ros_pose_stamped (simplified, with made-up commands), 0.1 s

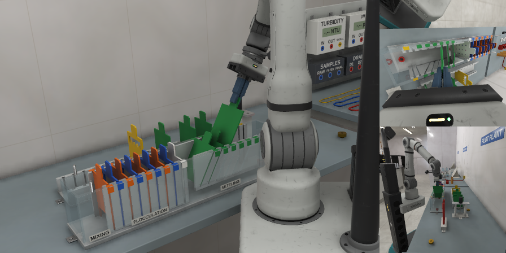R 185 -291 1046, 38 32 -87, 66 56 50, 3. Base. Camera 138 931 1422, 14 -93 -35, -99 -13 -7
pose: {position: {x: 0.1854, y: -0.2912, z: 1.0458}, orientation: {x: 0.405, y: 0.876, z: 0.235, w: 0.110}}
gripper: {position: 0.0031}
base: {forward: 0.0000, left: 0.0000, turn_left: 0.000}

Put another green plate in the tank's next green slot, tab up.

pose: {position: {x: 0.1982, y: -0.2809, z: 1.0165}, orientation: {x: 0.406, y: 0.876, z: 0.235, w: 0.111}}
gripper: {position: 0.0001}
